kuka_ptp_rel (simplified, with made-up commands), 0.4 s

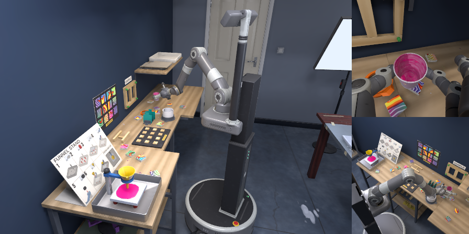R joints 26 47 6 107 -2 -45 97, 793 -223 169, 90 -15 -41, -13 -99 10, 49, tips 0 -38 176, 30 95 176, 0 35 178, -30 100 175. Torso joints 815. Base. Camera -435 1513 951, 46 -78 -43, -86 -51 1

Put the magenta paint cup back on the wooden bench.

PTP_REL {A1 0.49, A2 8.72, A3 -3.58, A4 -18.24, A5 0.85, A6 13.63, A7 1.26}
GRIP(34.4)
